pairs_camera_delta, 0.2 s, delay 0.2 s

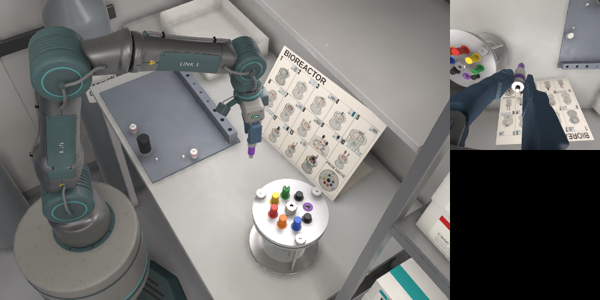R 68 -52 1179, 10 57 81, -22 -78 58, 23. Base. Camera 1223, 0 -60 -80

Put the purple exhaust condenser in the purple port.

position x=+58 y=+58 z=-100 rotation rx=-0.5 ry=-2.8 rz=-3.3 grip=-11 | base forward=+0 left=+0 turn_left=+0.0
